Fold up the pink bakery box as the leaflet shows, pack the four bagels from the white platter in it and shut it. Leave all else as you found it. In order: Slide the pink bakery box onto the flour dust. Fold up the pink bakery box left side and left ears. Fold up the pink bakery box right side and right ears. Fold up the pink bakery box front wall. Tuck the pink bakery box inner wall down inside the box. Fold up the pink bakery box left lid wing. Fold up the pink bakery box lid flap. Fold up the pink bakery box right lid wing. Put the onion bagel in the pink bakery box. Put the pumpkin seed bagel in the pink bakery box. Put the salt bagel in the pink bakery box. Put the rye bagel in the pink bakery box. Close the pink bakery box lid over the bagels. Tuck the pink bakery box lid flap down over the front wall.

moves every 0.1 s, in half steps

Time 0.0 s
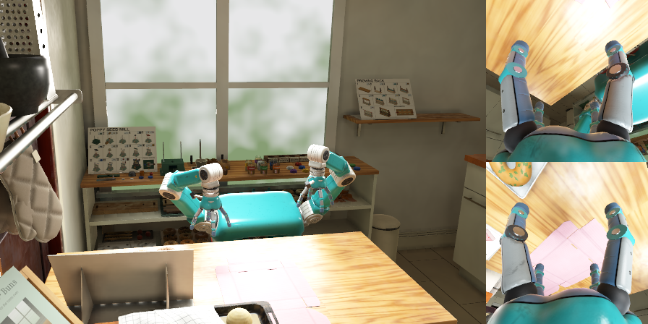C515 R474679664499600500597501522126t500427623i572500623m500572623r428500623e429655713 L578667699500600500403500477126t500573623i573500623m500427623r427500623e616649751

R499496501 L499498501
R500494503 L500494503
R499484504e495504487 L499484504e500492500
R497472506e492502482 L499472507e499480504
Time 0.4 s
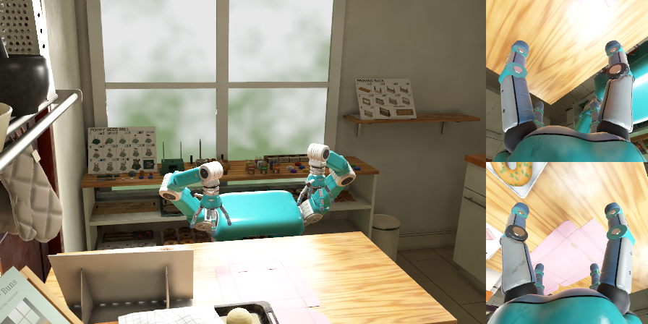C515 R474678664499600500597501523126t500427623i572500623m500572623r428500623e429655712 L579666699500600500403500477126t500573623i573500623m500427623r427500623e615648751

R496464504499500499500e495490487 L497464506497500500500e496468507
R499456504e501476496 L499456504e492462509
R500448503e509462502 L500448503e485456508
R500448503e510454509 L500448503e482454508
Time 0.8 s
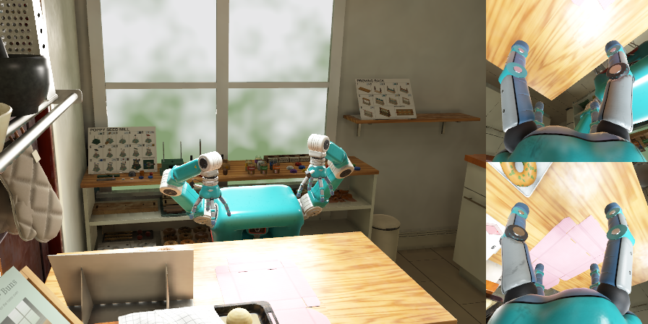C515 R474667665500600500597501523126t500427623i572500623m500572623r428500623e430650711 L578655700500600499403500477126t500573623i573500623m500427623r427500623e613640753

R500450503e509454511 L500450503e483454509
R500454503e506458508 L499456501e488458508
R499456501e505458507 L499456501e490458505
R499456501e504460504 L499456501e492458506
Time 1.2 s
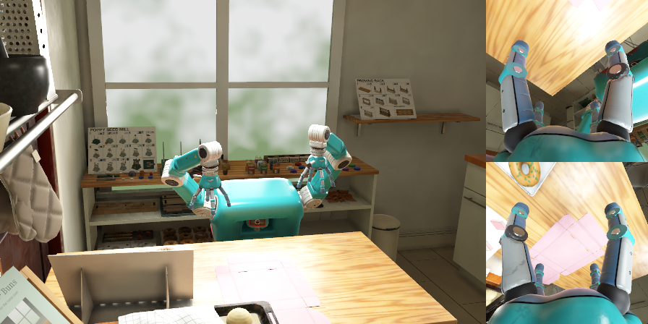C515 R474659665499600500597501523126t500427623i572500623m500572623r428500623e431640713 L578647700500600499403500477126t500573623i573500623m500427623r427500623e610630755

R500454503e506458505 L500454503e492458506
R501454501e507458507 L500454503e489458506
R500458500e504460504 L500456500e490460505
R499458501e504460504 L500458500e490460505
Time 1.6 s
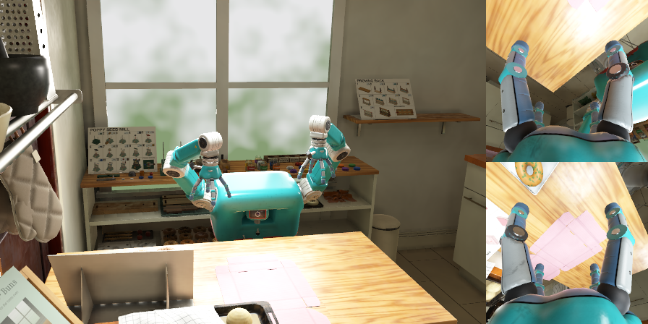C515 R474650665499600500597501523126t500427623i572500623m500572623r428500623e433631714 L578638700500600499403500477126t500573623i573500623m500427623r427500623e608621756

R499458501e504462504 L500458500e493460505
R500456500e504460504 L500456503e493458505
R500456500e504460504 L499456501e493458505
R501454501e507456507 L500454500e489456503
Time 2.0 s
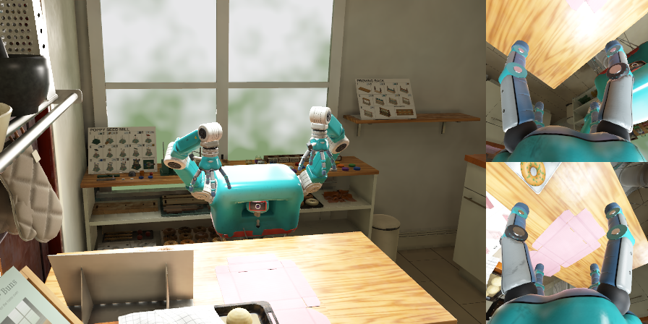C515 R474640665499600500597501523126t500427623i572500623m500572623r428500623e434622715 L578627700500600499403500477126t500573623i573500623m500427623r427500623e606612757

R500456503e506458505 L500456500e490458505
R499456501e506460505 L500456503e489460503
R500460500e506462503 L499460501e492462503
R500458500e507460504 L500460500e490462502
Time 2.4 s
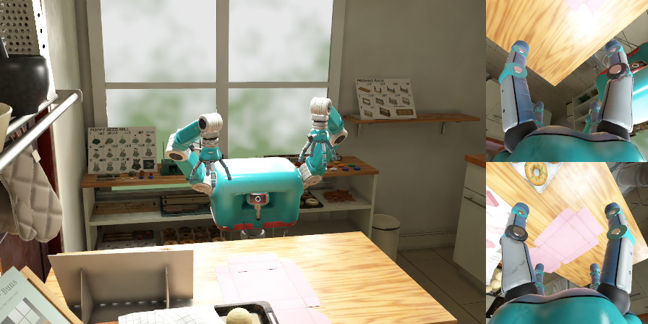C515 R474631664499600500597501523126t500427623i572500623m500572623r428500623e436613716 L578619700500600499403500477126t500573623i573500623m500427623r427500623e604603758

R500460500e504462504 L500460500500500500500e493462502
R499462501500502500500e504464501 L499460501e494462500
R500464500e501466499 L499464501e499466499
R500472500e499468499 L500472500e506468500
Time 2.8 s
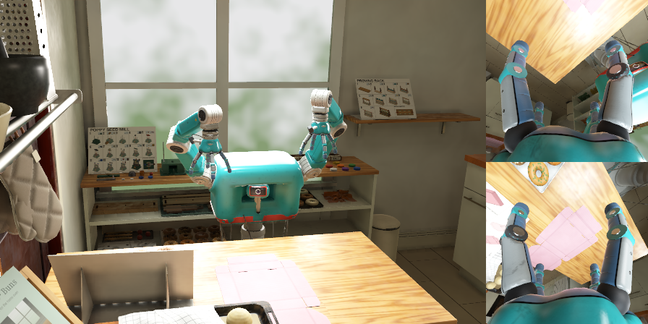C515 R474623664499600500598501522126t500427623i572500623m500572623r428500623e437605716 L578611699500600499403500477126t500573623i573500623m500427623r427500623e603595758

R501482501e497478500 L501482499500500500500e504476501
R499492501e499492499 Le501490499
R499496501500500500500e501500499
Re501500499
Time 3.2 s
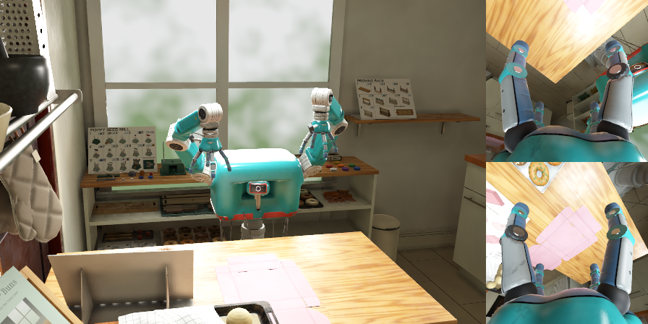C515 R474623664499600500598501522126t500427623i572500623m500572623r428500623e437603716 L578611699500600500403500477126t500573623i573500623m500427623r427500623e603592758

L500494503500500500500
hold
hold
hold
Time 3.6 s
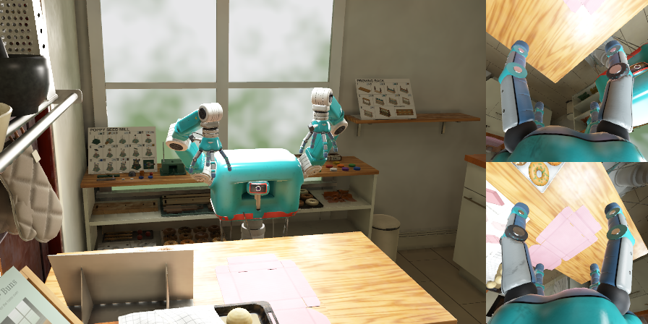C515 R474622664499600500597501522126t500427623i572500623m500572623r428500623e437602716 L579610699500600500403500477126t500573623i573500623m500427623r427500623e603592758

hold
L499496504
hold
hold
R526536489494488500500 L505536507498500511500t500496500i496500500m500504500r504500500
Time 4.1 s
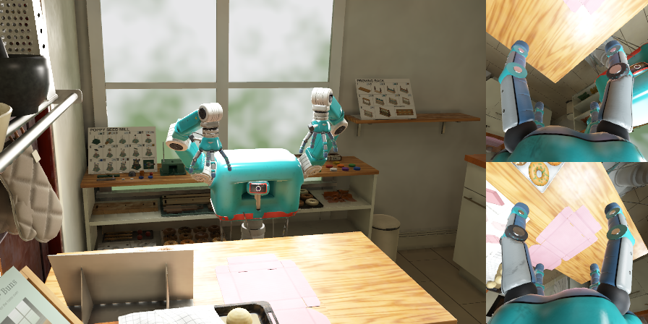C515 R474623664499600499597501523126t500427623i572500623m500572623r428500623e437602716 L578611699499600499403499477126t500573623i573500623m500427623r427500623e603592758

R553576478487476502500 L505576513494500524500t500488500i488500500m500512500r512500500
R567594471486472503500e499526480 L511594515493500529500t500488500i488500500m500512500r512500500
R562592473485470502500 L508592515493500529500t500490500i489500500m500511500r511500500
R558592475485470502500 L502592518493500529500t500493500i489500500m500511500r511500500e588538534
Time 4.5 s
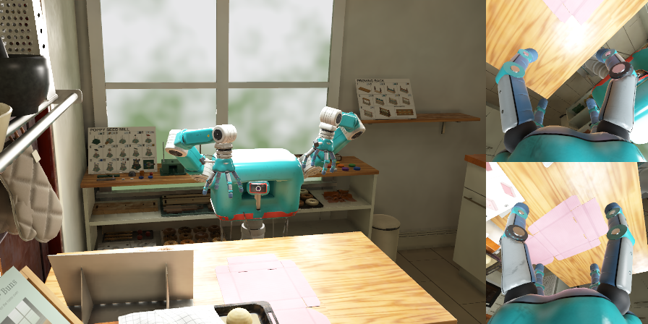C515 R488644657498599489590507544126t500427623i572500623m500572623r428500623e437608712 L579632702479598495405478478106t500559623i559500623m500441623r441500623e625597764

R561590475485472502500 L505592518493500529500t500495500i489500500m500511500r511500500e578540533
R562590473483472501500 L509594517493500529500t500495500i489500500m500511500r511500500e572546531
R561592472484472499500 L508592515493500529500t500495500i489500500m500511500r511500500e566552528
R560592473486472501500 L505592515493500529500t500493500i496500500m500504500r504500500e561554525
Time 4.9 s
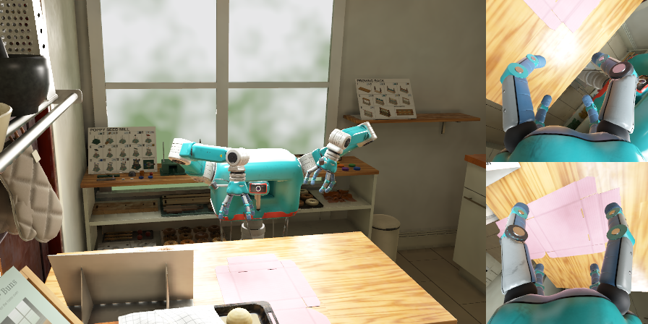C515 R501665651501598478578513561126t500427623i572500623m500572623r428500623e441615706 L580652705458590490412457480086t500553624i547500623m500453623r453500623e641607771

R560592473485472502500 L506594514493500529500t500492500i495500500m500505500r505500500e555556523
R562592473485472502500 L508594515493500529500t500491500e549556523
R560594473485472502500 L506592517494500527500t500495500i485500498m500515498r515500498e543558521
R557594473486472501500 L506592517494500527500t500501500i499500500m500501500r501500500e538558518
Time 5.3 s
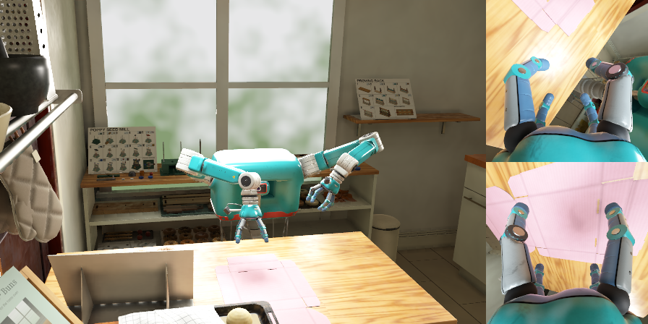C515 R514686644505595468563522574126t500427623i572500623m500572623r428500623e449625700 L581673708440579486423439482070t500544624i539500623m500461623r461500623e652619775

R551596476486476501500 L506594517493500529500t500495499i495500499m500505499r505500499e535560515
R536602484489484501500 L506594514493500529500t500499499i506500500m500494500r494500500
R518600492494492500500 L506588514493500526500t500498500i504500500m500496500r496500500
R504564498 L502552510496500516500
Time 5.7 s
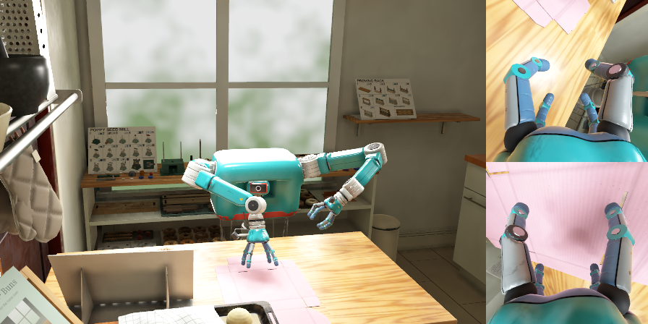C515 R521708641507593464555526579126t500427623i572500623m500572623r428500623e456637696 L582693711426565483437424485072t500543623i542500623m500458623r458500623e659633778

L500514506497500506500
R499496504
hold
L500498500
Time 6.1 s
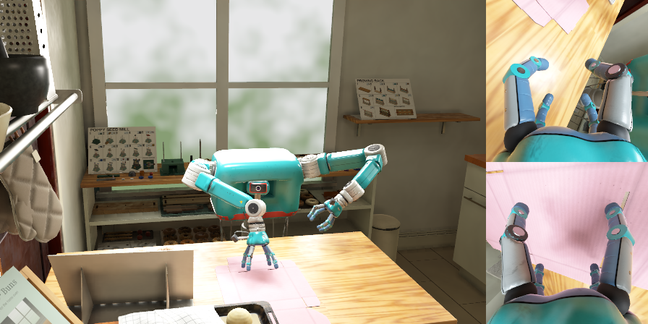C515 R521709641508593464555527579126t500427623i572500623m500572623r428500623e456638696 L582693711425564482438423486073t500543623i543500623m500457623r457500623e659635779

hold
R499494501
R499492501 L499494501
hold
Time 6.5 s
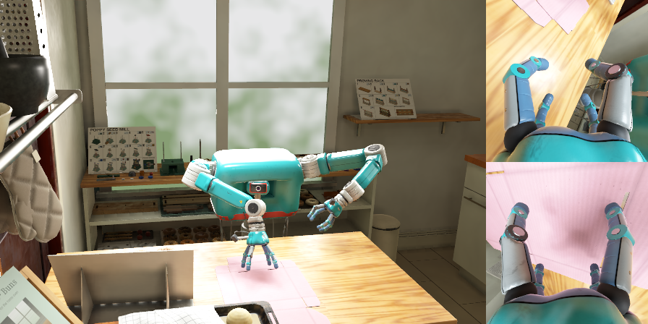C515 R521708641508593464555527579126t500427623i572500623m500572623r428500623e456638696 L582693711425564482438423485073t500543623i543500623m500457623r457500623e659635778

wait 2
R500500503
R501504501500498500500
R503508500
R503508500
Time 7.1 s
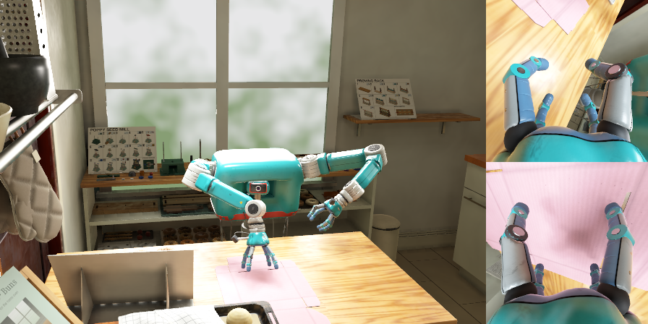C515 R521710641508593464554526580126t500427623i572500623m500572623r428500623e457639696 L582693711425564482437423486073t500543623i543500623m500457623r457500623e659635778

R503508503
R503508503
R501508501
R503508500
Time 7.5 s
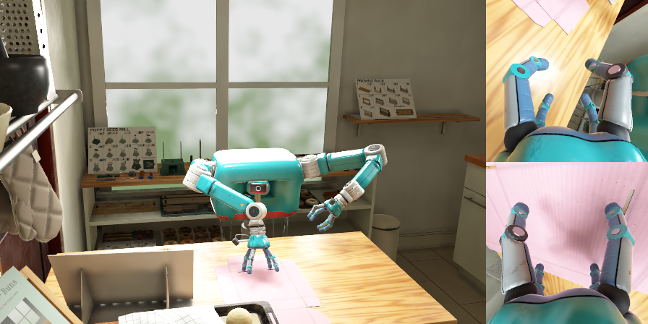C515 R522712641508593464554526580126t500427623i572500623m500572623r428500623e457641695 L582693711425564482437423486073t500543623i543500623m500457623r457500623e659635778

R503506500
R501506501e506502500
R500508503e501500501
R500508503e501500501
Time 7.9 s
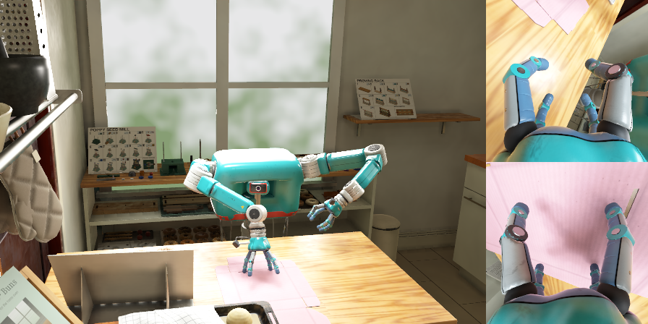C515 R522714641508593464554526580126t500427623i572500623m500572623r428500623e458641695 L582693711425564482437423486073t500543623i543500623m500457623r457500623e659635778

R500510503
R499496501
R499496501
hold
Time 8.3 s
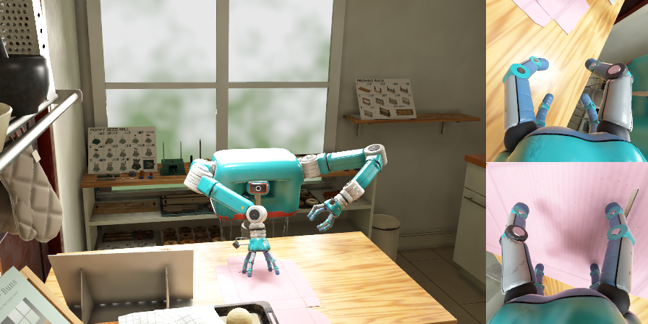C515 R522715641508593464554526580126t500427623i573500623m500572623r428500623e459641695 L582693711425564482437423486073t500543623i543500623m500457623r457500623e659635778

hold
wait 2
R500500500
R501504501499498499500
R499506510
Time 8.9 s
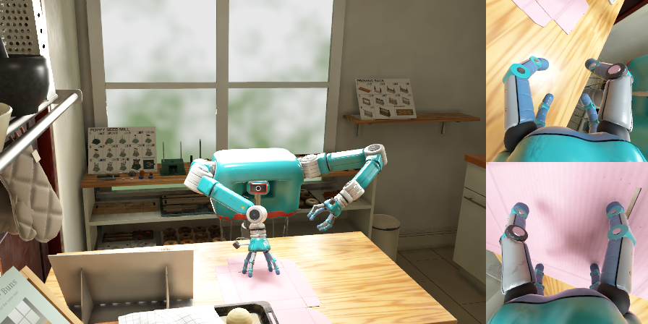C515 R523715641509593463554527580126t500427623i574500623m500572623r428500623e459641695 L582693711425564482438423486073t500543623i543500623m500457623r457500623e659635778

R495508517
R494510527
R494510530
R494510522
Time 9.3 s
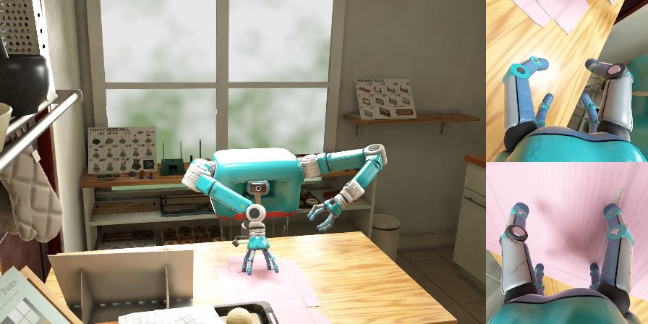C515 R522715646508593464553527580126t500427623i572500624m500571624r428500623e456640695 L582693711425564482438423486073t500543623i543500623m500457623r457500623e659635778

hold
Ri502500499
R499506504m500502499
Ri503500499 B499500500
B492500499
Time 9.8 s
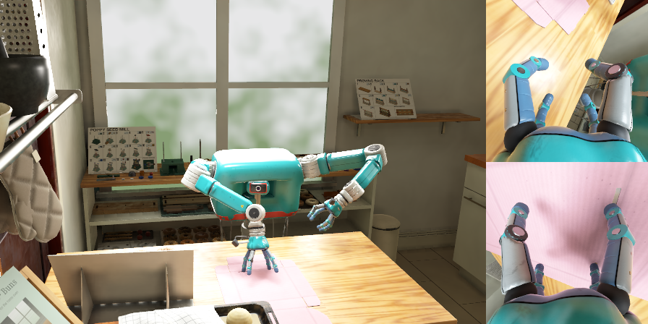C515 R521715646508593463553527580126t500427623i571500623m500572623r428500623e456640696 L582693711425564483438423486073t500543623i543500623m500457623r457500623e659635779

B478500497
Ri504500499 B464500494
B453500492
Ri505500498m500502500 B447500489
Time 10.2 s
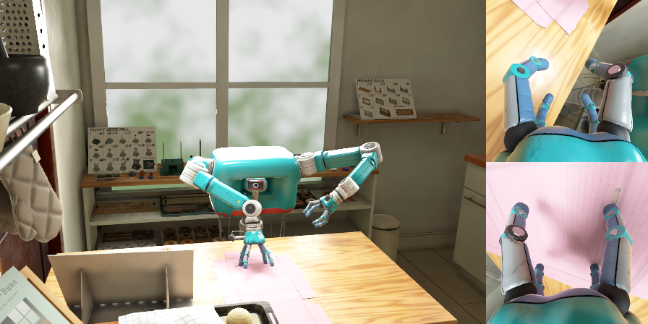C515 R517715660508593463554527580126t500427623i570500624m500573623r428500623e452639710 L578693725425564483437423486073t500543623i543500623m500457623r457500623e656634792

B444500488
Ri506500497m500501500 B446500489
Ri507500497 B454500490
Ri507500497m500499500 B464499491
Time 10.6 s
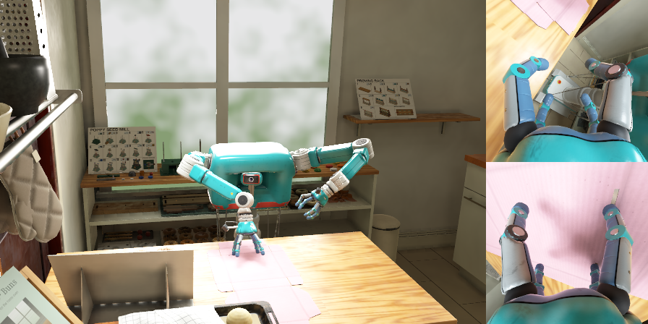C515 R509715682508593463556527578126t500427623i571500624m500574623r428500623e445640734 L572692746425564485437423488073t500543623i543500623m500457623r457500623e651634810

Ri508500497 B480499493
hold
hold
Ri503500498
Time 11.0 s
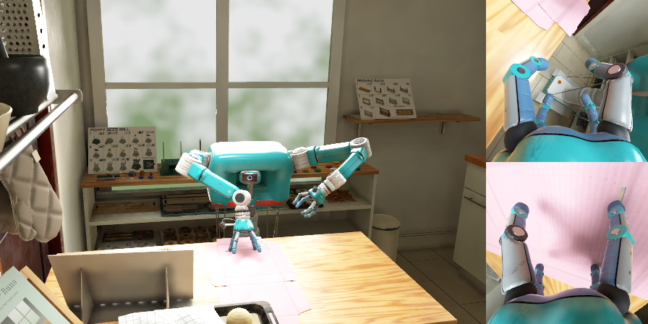C515 R507716687507593464557526578126t500427623i576500622m500574622r428500623e443639739 L570693749425564486437423488073t500543623i543500623m500457623r457500623e650635813

hold
Ri502500499m500498501
Ri502500499
Ri501500499m500497501
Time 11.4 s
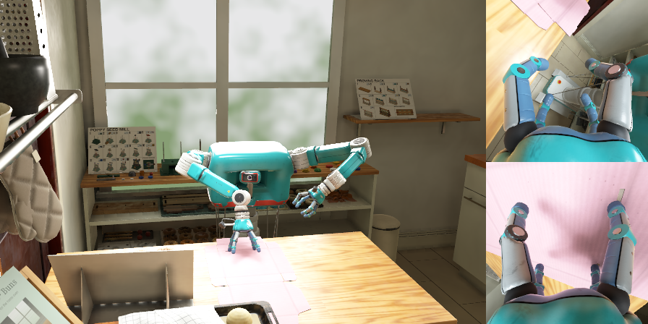C515 R507716688507593464557526578126t500427623i575500622m500574623r428500623e443640739 L570693750425564486437423488073t500543623i543500623m500457623r457500623e650635813

hold
Ri499500500
Rm500496501
R503500511500500500500i499500501 B500500500
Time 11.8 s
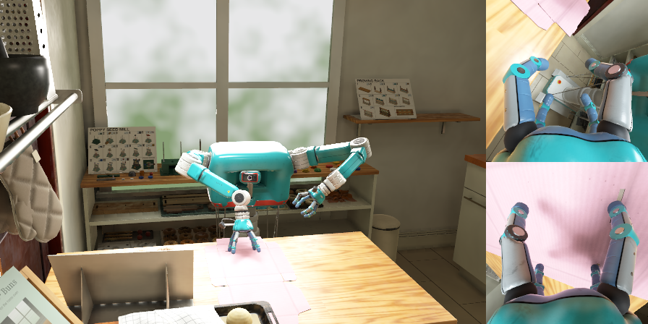C515 R507716688507593464557526578126t500427623i575500621m500574622r428500623e443640739 L570693749425564486437423488073t500543623i543500623m500457623r457500623e650635813

R506502529501500501500i498500501
R515506552504500501500
R526506564507500501500i498500501m500498501
R534508569510500501500i497500502m500499501
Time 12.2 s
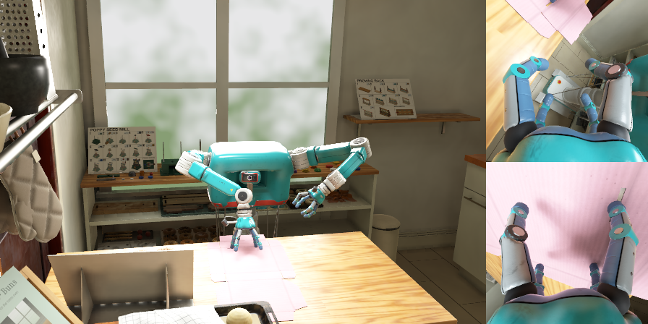C515 R509716695506594466557524579126t500427623i575500622m500571623r428500623e444638740 L570693749425564486437423488073t500543623i543500623m500457623r457500623e650635813

R537508572510500501500m500500501
R537508572511500502500i496500502m500502500e530494503
R536508573510500504500i495500502e534492504
R536508573509500502500i495500502m500504499e530498503
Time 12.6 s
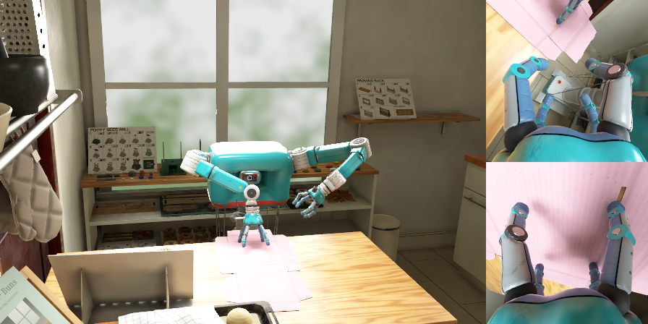C515 R517717711505597475557518580126t500427623i575500622m500569625r428500623e449637740 L570693749425564486437423488073t500543623i543500623m500457623r457500623e650635813

R534510572510500501500i495500502e536502503
R534510572511502502500i495500502m500504498
R536510573511500502500m500504498
R533508565509500502500i495500502
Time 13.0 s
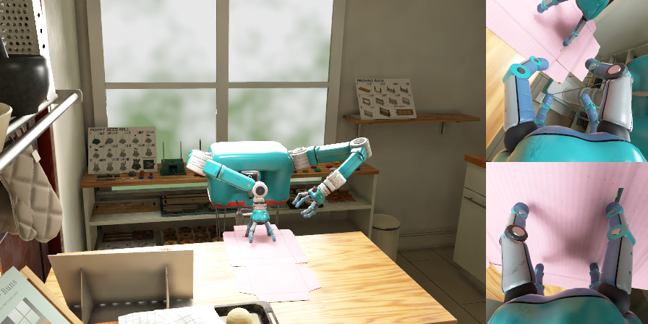C515 R525718726503599483557512581126t500427623i573500623m500572624r428500623e456637741 L570693749425564486437423488073t500543623i543500623m500457623r457500623e650635813

R525506550504500501500
R516498533503500500500m500502499
R506486517
R502472507m500499500
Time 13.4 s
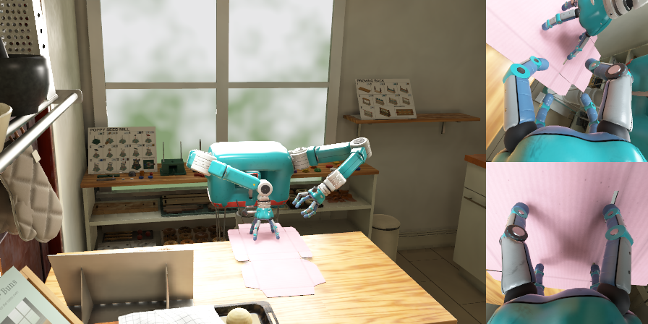C515 R528718733502599486557510582126t500427623i570500624m500575622r428500623e460637742 L570693749425564486437423488073t500543623i543500623m500457623r457500623e650635813

R500460503i500500501m500498501
R500464500i503500499
R500480500
hold
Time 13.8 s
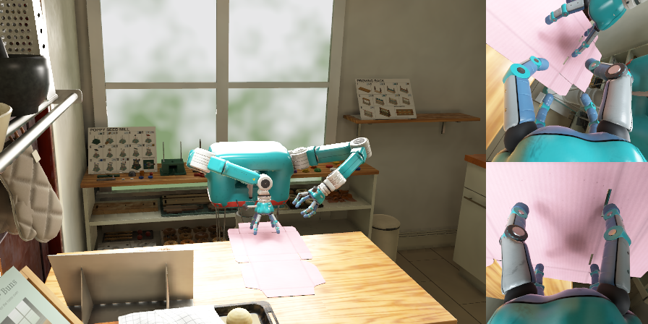C515 R528712733502599486557510582126t500427623i571500624m500573623r428500623e459634742 L570693749425564486437423488073t500543623i543500623m500457623r457500623e650635813

hold
R503478467506502500500t500504500i497500499m500496500r504500500
R507458436510502501500t500512500i489500499m500488500r512500500e506504500 L501496501500502500500
R508452423514502502500t500512500e516508501 L504496501
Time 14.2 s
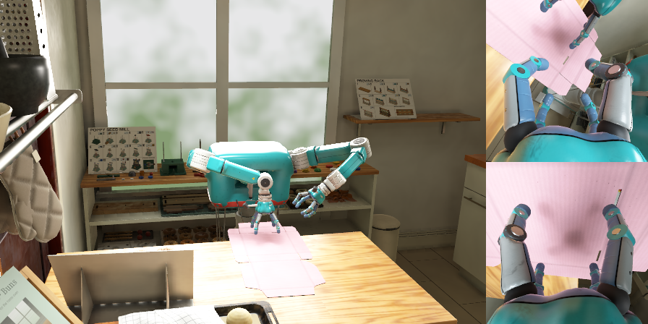C515 R529708726502599490558507581123t500432624i568500624m500568624r432500624e459634742 L570692749425564486437423489073t500543623i543500623m500457623r457500623e650635813

R508454423513502504500t500510499i490500499m500489499r511500499e530512503 L503494503500502500500
R509454422511502502500t500507500i489500500m500490500r510500500e537516507 L502494504500504500500
R508458429510500501500t500505500i488500500m500489500r511500500e546516509 L501496501
R505472456507500501500t500505500i488500500m500488500r512500500 L501496501
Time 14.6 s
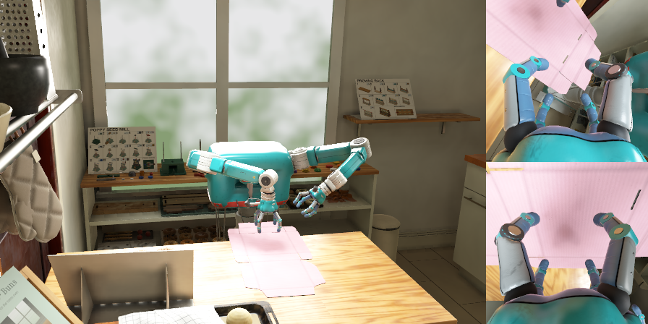C515 R531699711500600498559501581100t500443623i556500623m500556623r444500623e467637743 L571692749424564488437423490073t500543623i543500623m500457623r457500623e650635813

Rt500506500i489500500m500489500r511500500
Rt500507500i495500500m500496500r504500500
Rt500508500i496500500m500495500r504500500
Rt500508500m500497500
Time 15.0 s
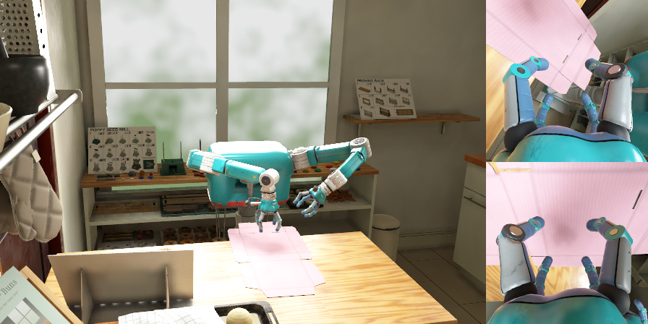C515 R532697708500600500559500581083t500450623i545500623m500546623r454500623e469638744 L571692750424564488437423490073t500543623i543500623m500457623r457500623e650635813

Rt500506500i484500498m500484498r516500498
R499496501t500499500i499500500m500499500r502500500
R500500500t500501500r499500500 L499500501
R499532499 L496526499
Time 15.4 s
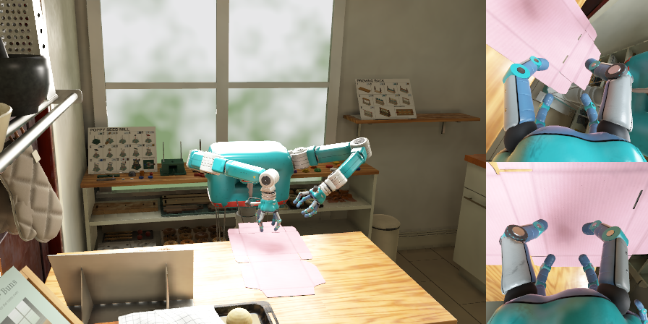C515 R531697707500600500559500581072t500455623i540500623m500540623r460500623e469638744 L571692749424564488437423490073t500543623i543500623m500457623r457500623e650635813

R498570496 L490554496
R498590493 L487570494
R498584493 L487568494
R499568499e507536498 L491542498
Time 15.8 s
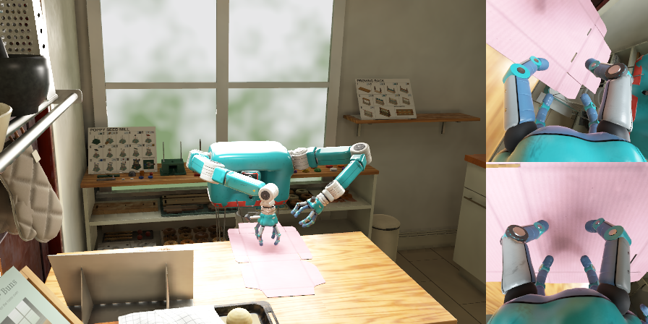C515 R531715706500600500559500581073t500456623i543500623m500543623r457500623e469648742 L568706748424564488437423490073t500543623i543500623m500457623r457500623e649641807

R500548500 L496512502
R499524501 L500500503
hold
hold
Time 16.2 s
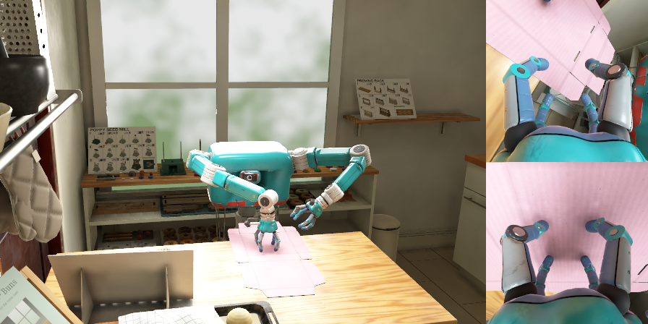C515 R531719706500600500559500581073t500456623i543500622m500543623r457500623e470650742 L568708748424564488437423490073t500543623i543500623m500457623r457500623e649643807

hold
R500516503 L493530499
R500518503i500500501r499500500 L484558496
Rt500501500 L467544492e483518463
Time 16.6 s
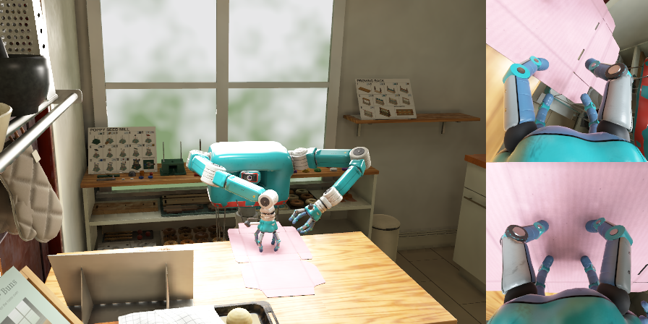C515 R531720706500600500559500581073t500456623i544500622m500543623r457500623e470651742 L567713748424564488437423490073t500543623i543500623m500457623r457500623e648646804

Rr499500501 L454512491
Ri499500502 L466484493
L489470498
Rr498500501 L498460493
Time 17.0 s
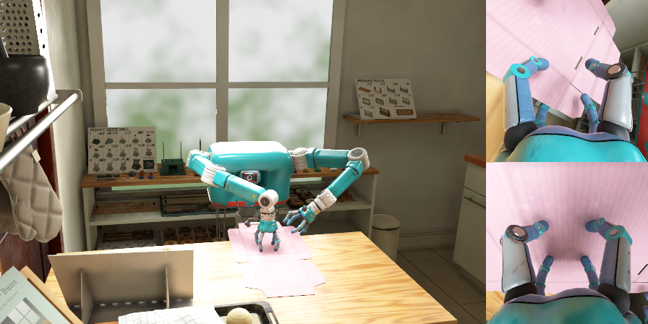C515 R531719706500600500559500581073t500457623i544500623m500543623r457500623e471651743 L560714747424564488437423490074t500543623i543500623m500456623r457500623e645644799

L492456488
L482456484500500497500m500504500
L474458481m500509500
L464464478498500493500m500514500
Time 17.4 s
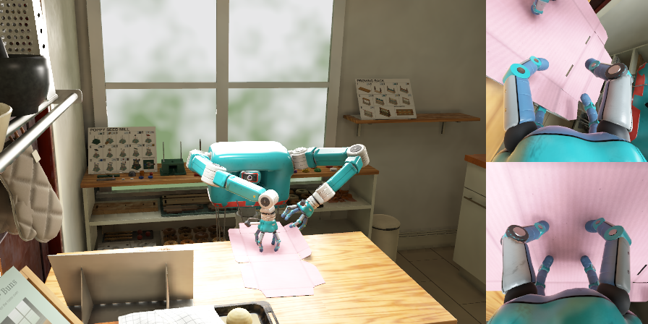C515 R531719706500600500559500581072t500457623i543500623m500543623r457500623e471651743 L557707745425565488436424489086t500543623i543500623m500444623r457500623e643640797

L455474475499500489500m500519500
L448484474501500487500m500522499
L446494476501500487500m500525499
L449504478499500489500m500526498
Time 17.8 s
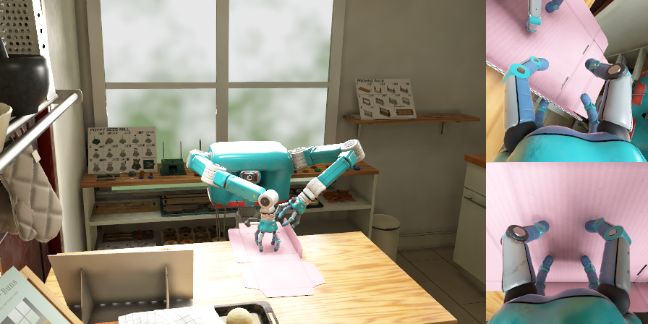C515 R531719706500600500559500581072t500457623i543500623m500543623r457500623e471651743 L549703741431571489430430488084t500543623i543500623m500446622r457500623e633632789

L457510479500500492500m500524498e449478461
Ri500500502 L463516488500500494500m500523498
L471518493500502494500m500516498
L483514498
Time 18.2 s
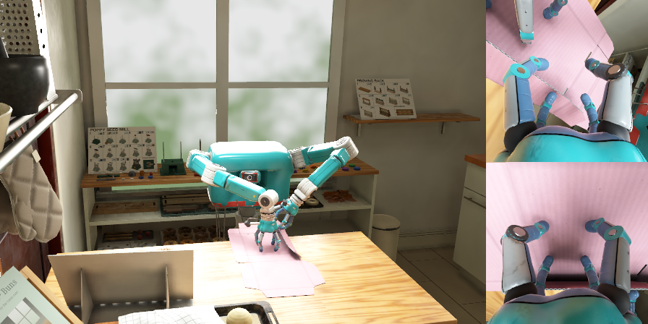C515 R531719706499600500559501581072t500457623i543500623m500543623r457500623e471651743 L541706738437577490424436487064t500543623i543500623m500466620r457500623e624628782

Rm500501501 Lm500506501
L491494498499500504500m500503502
L497478500499500507500m500501503
Ri500500501 L520452510499496510500m500499503
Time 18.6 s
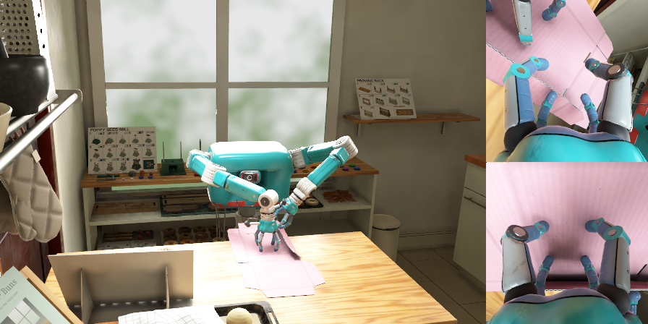C515 R531719706499600500558500581072t500457623i543500623m500543623r457500623e471651743 L541705738437577490424436488064t500543623i543500623m500466621r457500623e624627783

L546434523503490506500m500497502
Rm500501500r498500500 L557454533514474491500m500493501
L556490537526460475500m500492500
Rr497500500 L553512537531452466500m500492500
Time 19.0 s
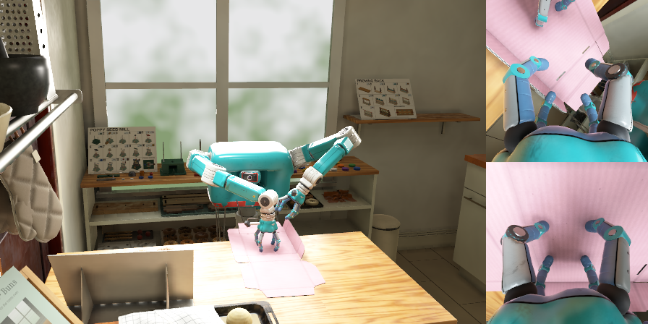C515 R531719706500600500558500581072t500457623i543500623m500543623r457500623e471651743 L552696744444581486425442468068t500543623i543500623m500462624r457500623e628615794

L553516537532450462500
Rr497500501 L556516537532450462500e430428512
L554520536531452463500e446458502
Ri501500501 L547540529527458468500e460486482
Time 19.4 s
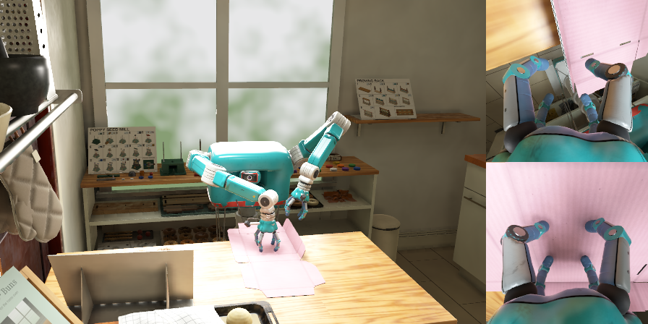C515 R531719706500600500558500581072t500457623i543500623m500543623r457500623e471651743 L564701753473596491432475431073t500543623i543500623m500457624r457500623e615600797

L532556521521466474500e466510463
L512556511512480484500e475524459
L489544501504490496500e484526464
L470524500500484500500e479516473
